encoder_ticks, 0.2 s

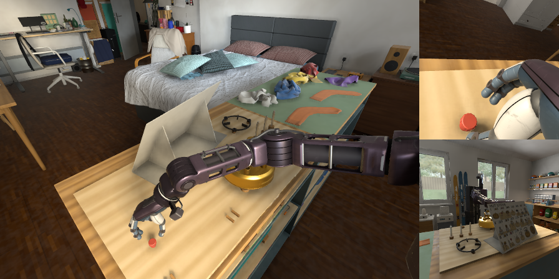R joints 71 24 -72 68 60 -55 33, 647 -47 63, -5 17 -98, 97 25 0, 43, tips 12 12 104, 20 67 105, 6 67 105, -8 34 55, -17 32 50. Torso joints 676. Base. Camera 418 204 573, 20 -79 -58, -97 -24 -1
2851,2322,1227,2826,2729,1418,2422,43,12,12,104,20,67,105,6,67,105,-8,34,55,-17,32,50,676,0,0,2048

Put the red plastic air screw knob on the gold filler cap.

2841,2320,1226,2822,2723,1428,2423,41,12,13,104,20,65,105,6,66,105,-8,34,55,-18,32,49,680,0,0,2048
